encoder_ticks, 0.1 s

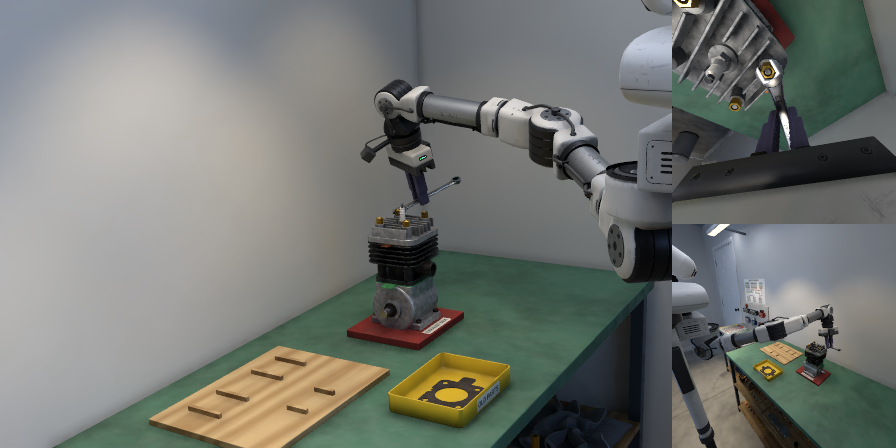R joints 53 107 -95 49 -91 100 -65, 811 -378 264, -8 -29 -96, 85 -51 9, 13. Torso joints 662. Base. Camera -61 1241 680, 54 -80 -25, -84 -55 -6
2656,3261,970,2610,1008,3187,1311,13,662,0,0,2048

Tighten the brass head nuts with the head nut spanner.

2657,3262,971,2611,1012,3194,1321,0,662,0,0,2048
